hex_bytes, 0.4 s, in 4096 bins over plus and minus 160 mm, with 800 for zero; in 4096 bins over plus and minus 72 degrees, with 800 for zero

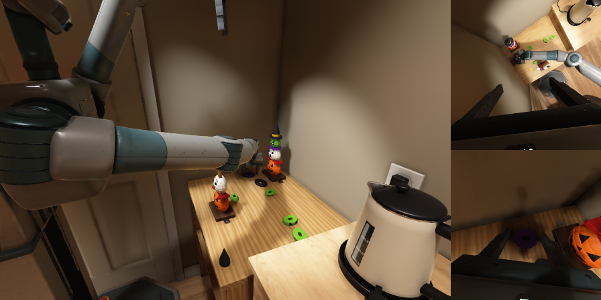R 114 553 1018, 4 83 56, 100 0 -7, 85. L -4 -136 914, 7 100 -1, -9 0 -100, 128. Base. Camera 577, -1 38 93, 100 3 0

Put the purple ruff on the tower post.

7F6800809800800800560800800800800800800000800800800
